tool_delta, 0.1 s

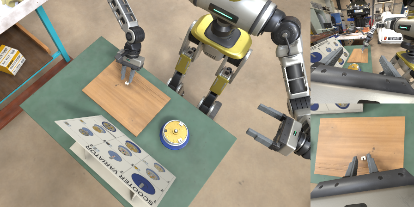R -101 950 524, -21 87 -45, -91 0 42, 28. L 338 695 243, -83 7 56, 55 30 78, 110. Base. Camera 1002, 3 92 39, 100 -3 0

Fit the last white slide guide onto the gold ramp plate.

R499500504 L500500500
